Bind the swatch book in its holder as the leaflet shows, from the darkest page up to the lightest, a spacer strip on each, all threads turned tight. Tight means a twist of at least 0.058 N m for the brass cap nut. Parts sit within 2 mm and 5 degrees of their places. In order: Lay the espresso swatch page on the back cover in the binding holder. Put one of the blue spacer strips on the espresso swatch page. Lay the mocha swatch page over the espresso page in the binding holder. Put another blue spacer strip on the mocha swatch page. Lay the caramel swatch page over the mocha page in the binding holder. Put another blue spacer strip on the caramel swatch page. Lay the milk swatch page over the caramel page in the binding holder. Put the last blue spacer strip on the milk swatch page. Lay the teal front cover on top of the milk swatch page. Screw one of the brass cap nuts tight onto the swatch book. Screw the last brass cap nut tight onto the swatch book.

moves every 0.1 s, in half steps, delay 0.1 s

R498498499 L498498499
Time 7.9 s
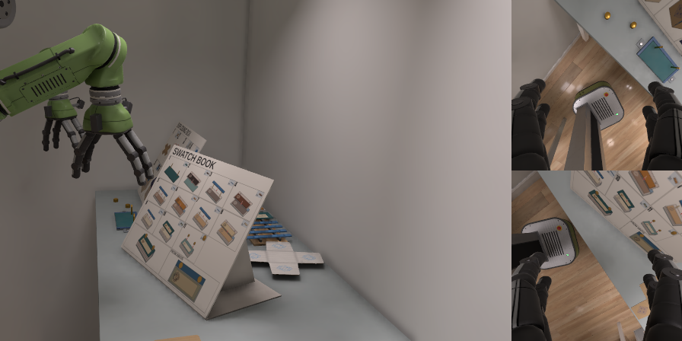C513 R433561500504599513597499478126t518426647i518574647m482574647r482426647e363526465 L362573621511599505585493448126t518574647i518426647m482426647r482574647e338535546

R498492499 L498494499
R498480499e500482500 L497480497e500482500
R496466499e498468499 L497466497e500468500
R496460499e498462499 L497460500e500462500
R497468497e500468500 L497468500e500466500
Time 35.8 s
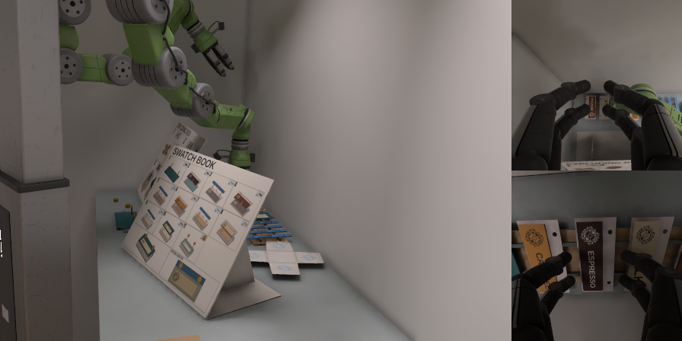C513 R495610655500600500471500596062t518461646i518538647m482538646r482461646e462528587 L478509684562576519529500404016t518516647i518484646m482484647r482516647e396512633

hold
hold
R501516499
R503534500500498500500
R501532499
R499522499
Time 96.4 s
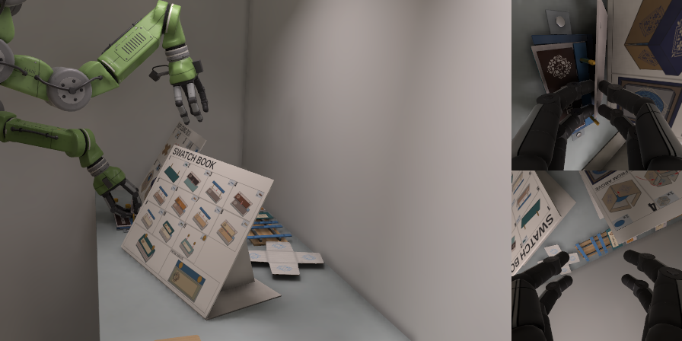C513 R466537581530594515507482598069t518458647i518543647m482543647r482457647e396521533 L418614602557581514579442520002t518509648i518491647m482492647r482509647e308546603

Lt500492498i500505498m500506497r500494497
Lt500489496i500509495m500510494r500489494
Lt500491496m500511495
hold
Lr500491496
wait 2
L498496499
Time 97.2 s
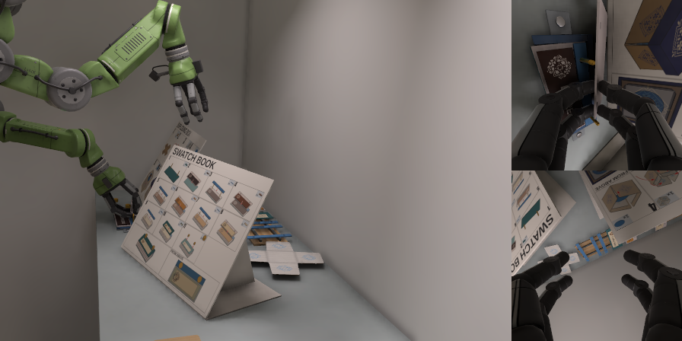C513 R466537581530594515507482598069t518458647i518543647m482543647r482457647e396521533 L417614602557581514579442520000t518507647i518493646m482493647r482507646e307546603

L498494499
L498490499
L498486499
L500484500
L501476498
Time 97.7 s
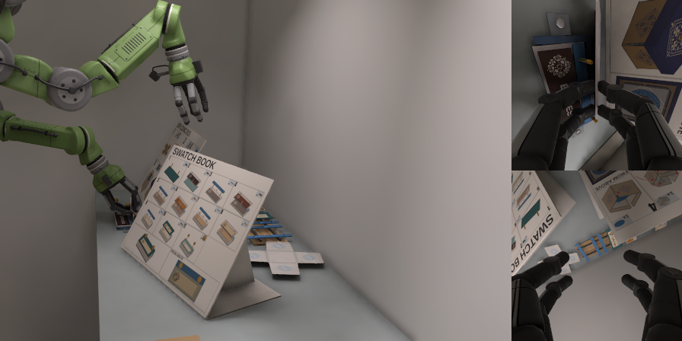C513 R465537581530594515507482598069t518458647i518543647m482543647r482457647e396521533 L417612602556581514579442520000t518507647i518493646m482494647r482508646e307546603

L499444497
L498418499501498503500
L501432498497490510500
L501466498494480519500
L504484498492474526500
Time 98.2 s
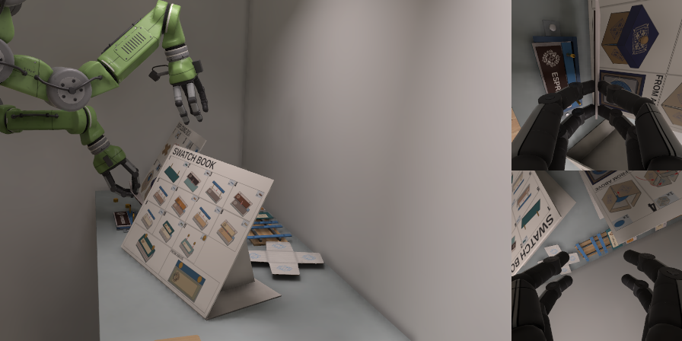C513 R465536581530594515507482598069t518458647i518543647m482543647r482457647e396521533 L417598602552584516580446525000t518507647i518493646m482494647r482508646e307544603

L505488499491472527500
L505488499489474528500
L503490499487474527500
L500490500486474524500
L500490500484474523500
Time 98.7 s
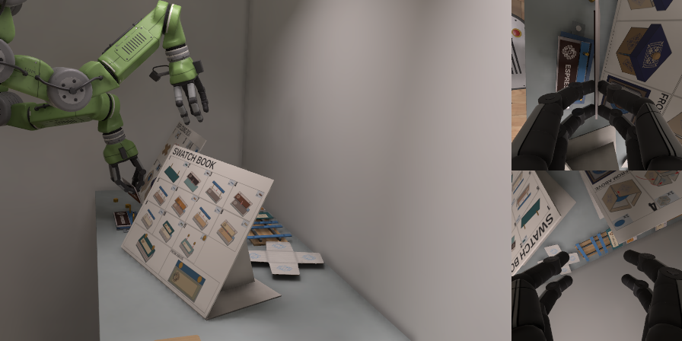C513 R466537581530594515507482598069t518458647i518543647m482543647r482457647e396521533 L418596601526595516581470549000t518507647i518493646m482494646r482508646e324544601

L502492501483474522500
L502492501483472522500
L502494501483472522500
L502494501482474520500
L502494501480474519500
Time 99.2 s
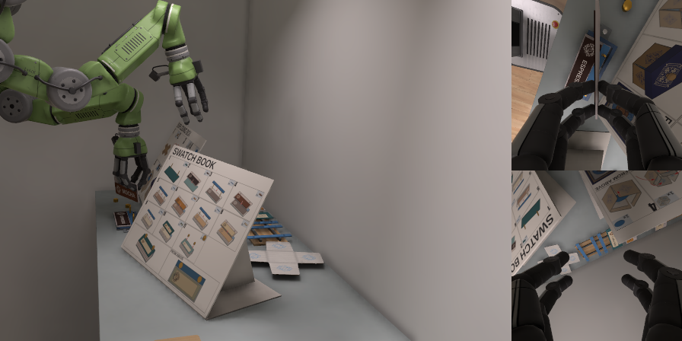C513 R466537581530594515507482598069t518458647i518543647m482543647r482457647e396521533 L418594601503600504570495572000t518507647i518493646m482494646r482508646e338540600

L499494502478474518500
L499494502477474517500
L499494502478474515500
L499496502476474514500
L499496502476474514500
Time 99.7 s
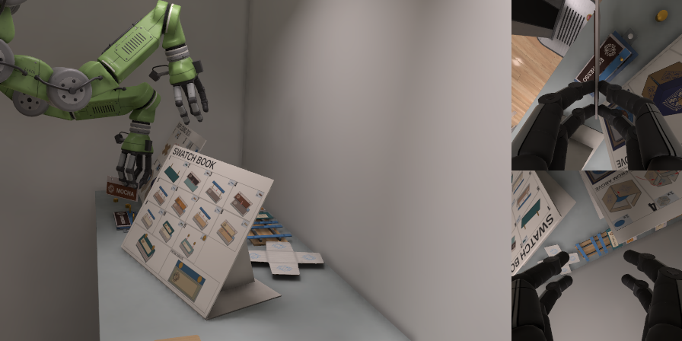C513 R466537581530594515507482598069t518458647i518543647m482543647r482457647e396521533 L418593601489598482549521585000t518507647i518493646m482494646r482508646e347535603

L499496502475474511500
L499498502473474510500
L498500503474474508500
L498498503474474508500
L499498502474474506500
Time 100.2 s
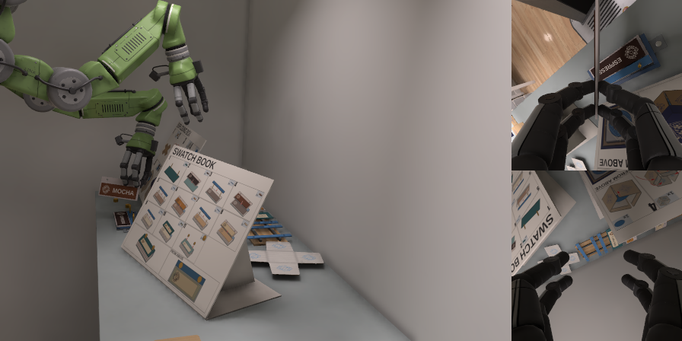C513 R466537581530594515507482598069t518458647i518543647m482543647r482457647e396521533 L418593601488588454522547585000t518507647i518493646m482494646r482508646e351532609

R494500499 L499498502472474505500
R473504494 L496500502473474503500
R448508491502498501500 L496500502473472503500
R422518492501488505500 L495502501474472501500
R405530496503478511500 L495502501473474498500
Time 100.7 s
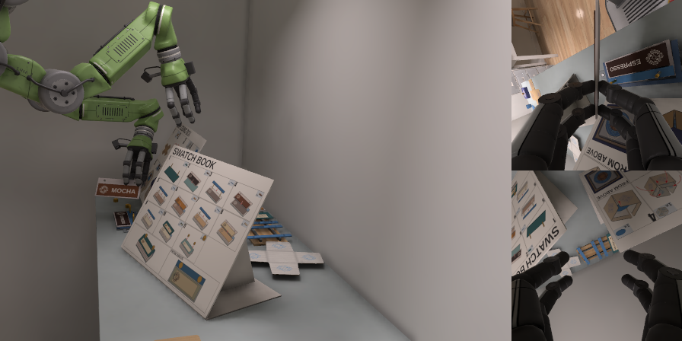C513 R458538580529594517506481598069t518458647i518543647m482543647r482457647e392523531 L418592601498575433502567575000t518507647i518493646m482494646r482508646e350532612

R402540502504474514500 L494502499471474498500
R405546505504472514500 L496502500471474498500
R408550507502472513500 L497504501472474496500
R410554508501472514500 L497506501473474494500
R413560510501472514500 L496504500474474492500
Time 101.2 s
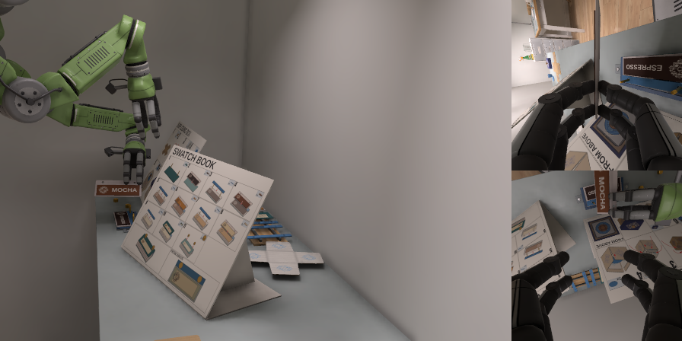C513 R433550582515596524484478596069t518458647i518543647m482543647r482457647e377527520 L418593601518555418488584554000t518507647i518493646m482494646r482508646e345535614

R417566508501470514500 L494504499474472492500
R424572507501470514500 L496504500475472491500
R432578507499470513500 L496506500475474491500
R446586506499472513500 L497504498478478490500
R460592505499474513500 L497504498484484491500
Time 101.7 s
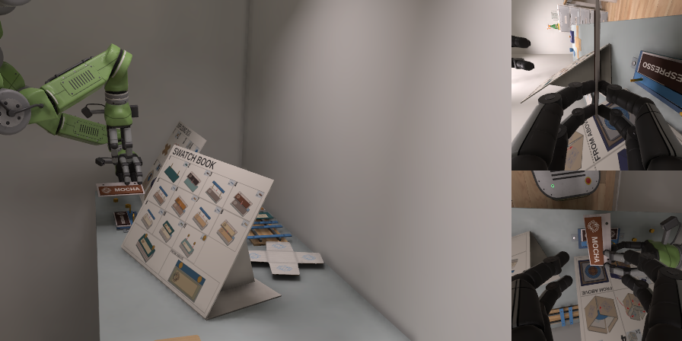C513 R412569584496597525461475589069t518458647i518543647m482543647r482457647e369533512 L418594601542533415485594529000t518507647i518493646m482494647r482508646e337539612

R477582503499480511500 L498502499491490495500
R491564499500488504500
R498536499
Re501510503 Lt500494498m500511495e497510498
R498500496500500500500
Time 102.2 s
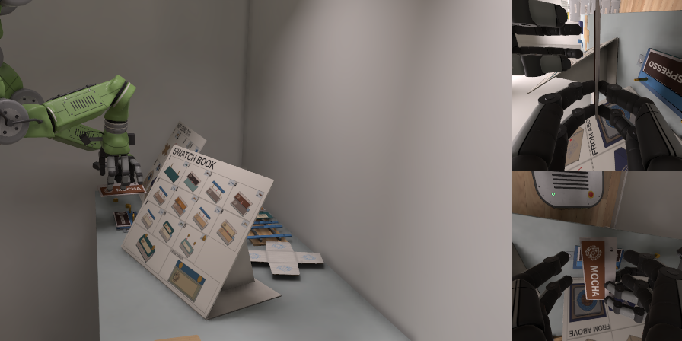C513 R408586585487596523452473584069t518458647i518543647m482543647r482457647e368538511 L418594601548527417486596523000t518507647i518493646m482494646r482508646e335540611

hold
R498498499
R500500500
R496508502505498503500
R495518504509498505500
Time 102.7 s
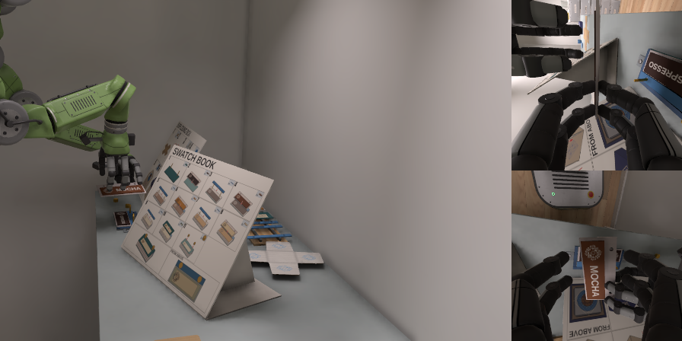C513 R408586585486596524452473583069t518458647i518543647m482543647r482457647e369539511 L418594601548527416486596523000t518507647i518493646m482494646r482508646e335542610

R493526508507498504500
R493532508505498503500
R493528508
R495520504
R496510502
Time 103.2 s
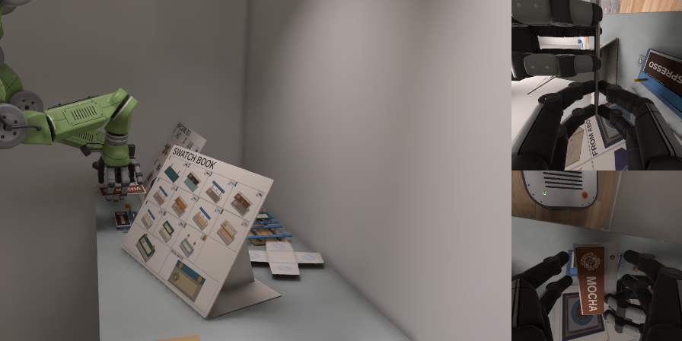C513 R406594587483595528452467581069t518458647i518543647m482543647r482457647e368541511 L418594601548527416486596523000t518507647i518493646m482494646r482508646e335542610

hold
hold
hold
Rt500505500i500494500m500495500r500505500
Rt500511500i500489500m500489500r500511500
Rt500512500i500488500m500488500r500512500
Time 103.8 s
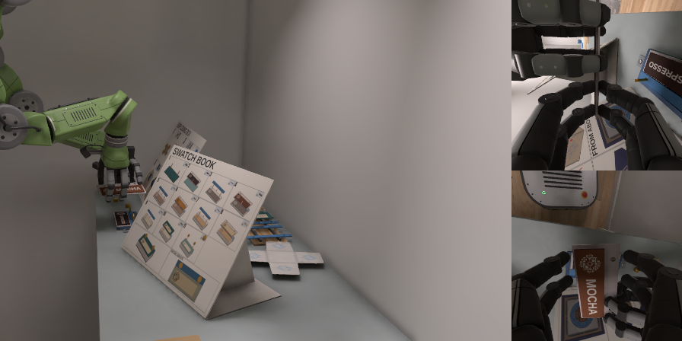C513 R406594587483595528452467581060t518462647i518538647m482539647r482461647e368541510 L418594601548527416487596523000t518507647i518493646m482494646r482508646e335542610

Rt500512500i500488500m500488500r500512500
Rt500502499i500496499m500497499r500503499
Rt500505498i500490498m500491498r500507498
Rt500506498i500489498m500489498r500509498
Ri500490498m500490498
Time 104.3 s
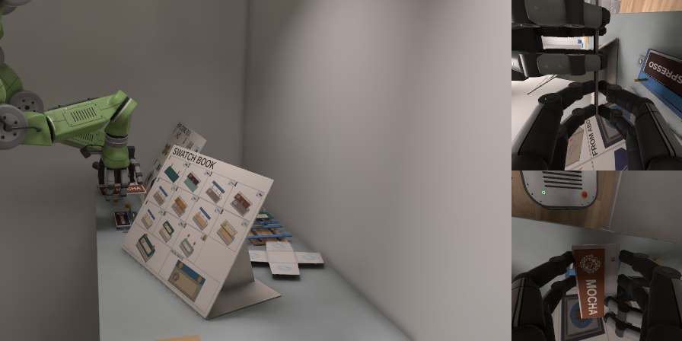C513 R406594587483595528452467581053t518466647i518535647m482535647r482465647e368541510 L418594601548527416487596523000t518507647i518493646m482494646r482508646e335542610

hold
hold
Lt500496498i500504498m500505498r500495498
Lt500501500i500501500m500501500r500499500
Li500499500m500499500r500501500
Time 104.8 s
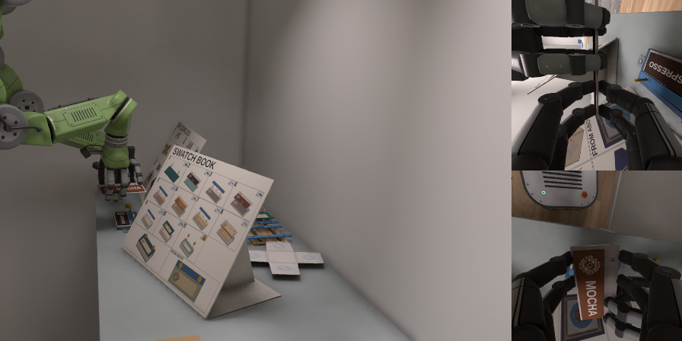C513 R406594587483595528452467581051t518466646i518534646m482534646r482467646e368541510 L418594601548527416486596523000t518508647i518492646m482494646r482509647e335542610

Lt500502500i500499500m500498500r500501500
Rr500501500 Lt500502499i500498499m500497499r500502499
Rt500508499i500492499m500491499r500506499 Lt500503500i500498500m500497500
Lt500508500i500491500m500492500r500508500
Rt500508499i500491499 Li500492500m500492500r500506500
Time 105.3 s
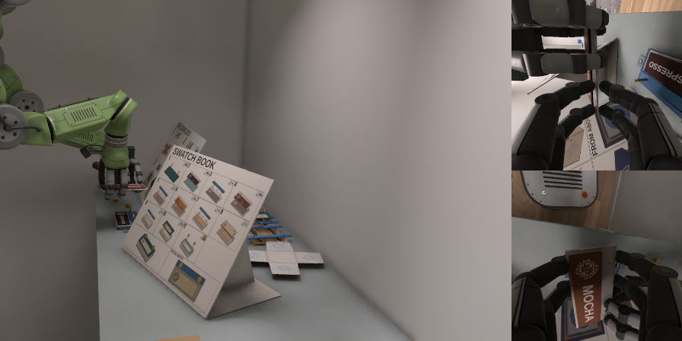C513 R406594587483595528451467581041t518471646i518528646m482527646r482475645e368541510 L418594601548527416486596523006t518511647i518489646m482490646r482511646e335542610

Rt500506499i500492499m500492499r500506499 Li500495500m500494500
Rt500498502i500503502m500503502r500496502
Rt500497502i500505502
Rm500505501
hold
